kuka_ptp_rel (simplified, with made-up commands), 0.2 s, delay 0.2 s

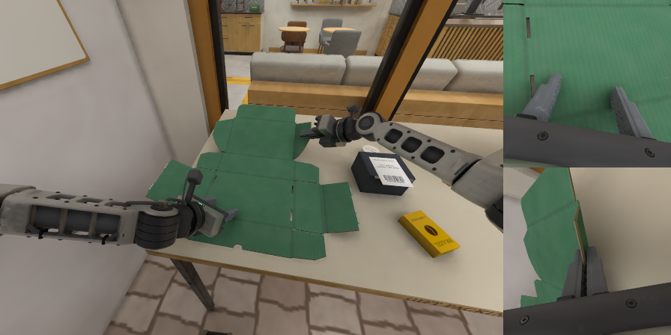R joints 69 33 -74 62 104 -32 12, 679 -125 92, 59 62 -52, 20 -74 -65, 3. L joints 68 53 -106 131 7 -57 80, 415 111 19, 68 -32 -66, -43 -90 -1, 61. Torso joints 346. Base. Head 5 43. Camera 122 7 444, 73 6 -68, 9 -100 0

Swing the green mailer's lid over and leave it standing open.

R: PTP_REL {A1 -0.67, A2 3.07, A3 2.13, A4 5.33, A5 0.91, A6 -2.51, A7 -6.53}
R: GRIP(0.0)
